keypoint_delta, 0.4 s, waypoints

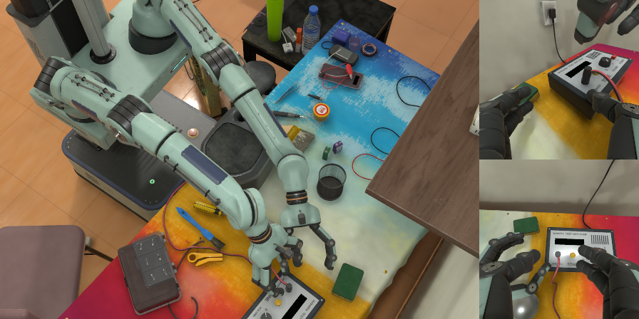R 53 1474 429, 34 89 -29, -65 0 -76, 67, tips 0 -46 176, 15 44 178, -15 44 178. L 118 1580 485, 13 49 -86, -99 -1 -15, 100, tips 0 62 177, 15 -60 178, -15 -60 178. Camera 2341, -4 89 46, 100 4 0

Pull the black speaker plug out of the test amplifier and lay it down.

R502513499497499497503499504t500503500i500498500m500498500 L499501499496501499505500500t500500499i500500500m500500500
